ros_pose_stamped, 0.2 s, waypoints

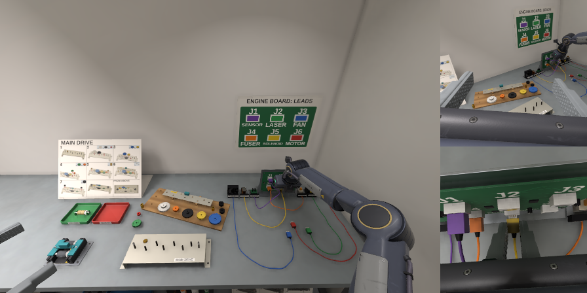R 728 -318 69, 48 0 -88, -1 -100 0, 16. L 256 326 372, 85 -52 -7, -52 -84 -17, 110. Base. Camera 61 -2 682, 87 -2 -49, -3 -100 0
right_pose: {position: {x: 0.7276, y: -0.3181, z: 0.0690}, orientation: {x: -0.970, y: 0.006, z: -0.245, w: 0.000}}
right_gripper: {position: 0.0157}
left_pose: {position: {x: 0.2560, y: 0.3256, z: 0.3723}, orientation: {x: 0.685, y: -0.256, z: 0.670, w: 0.129}}
left_gripper: {position: 0.1100}
base: {forward: 0.0000, left: 0.0000, turn_left: 0.000}

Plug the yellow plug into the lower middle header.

right_pose: {position: {x: 0.7379, y: -0.3185, z: 0.0693}, orientation: {x: -0.967, y: 0.007, z: -0.253, w: 0.000}}
right_gripper: {position: 0.0000}
left_pose: {position: {x: 0.2566, y: 0.3255, z: 0.3722}, orientation: {x: 0.685, y: -0.257, z: 0.670, w: 0.129}}
base: {forward: 0.0001, left: 0.0000, turn_left: 0.000}
